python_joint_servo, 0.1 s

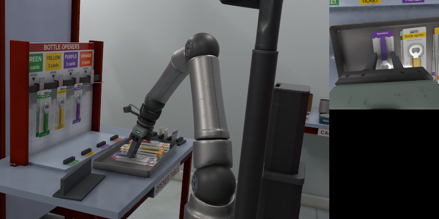R joints 56 21 10 110 20 38 -66, 430 -341 812, 34 3 -94, 8 -100 0, 40. Torso joints 340. Base. Camera -153 1003 1279, 32 -93 -19, -94 -34 7
arm.servo_j([0.981, 0.373, 0.175, 1.921, 0.343, 0.660, -1.158])
arm.gripper.move(0.040)
torso.move(0.340)
base.move(0.000, 0.000, 0.000)

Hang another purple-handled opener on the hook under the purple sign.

arm.gripper.move(0.000)
